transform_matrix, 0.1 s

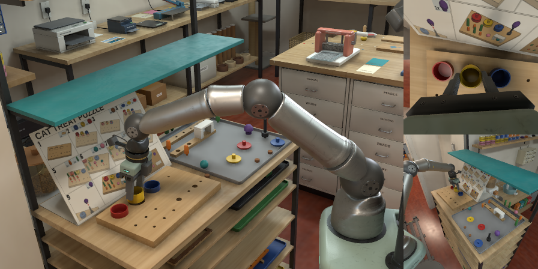R 692 56 62, 18 -2 -98, -17 -99 -1, 50. Base. Camera 192 1165 832, 22 -87 -44, -97 -22 -5
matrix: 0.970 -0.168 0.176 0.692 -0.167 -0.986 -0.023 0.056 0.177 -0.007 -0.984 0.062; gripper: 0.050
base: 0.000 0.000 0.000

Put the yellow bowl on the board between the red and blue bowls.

matrix: 0.971 -0.168 0.170 0.691 -0.165 -0.986 -0.034 0.056 0.173 0.005 -0.985 0.060; gripper: 0.040
